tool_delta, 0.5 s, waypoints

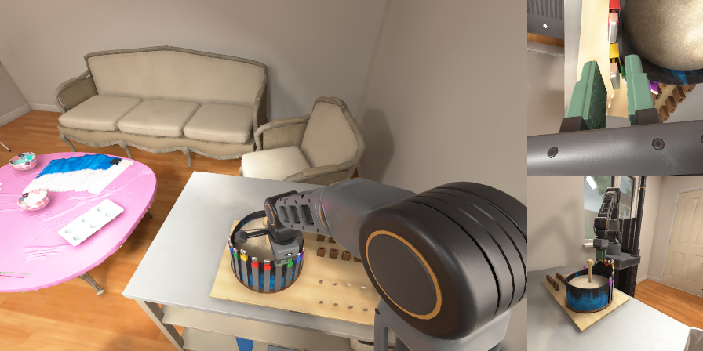R 44 586 343, -1 100 1, -24 -1 97, 20. Base. Camera 1573, 0 66 75, 100 0 0

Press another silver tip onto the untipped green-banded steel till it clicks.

R484496479500500503500 B500500500
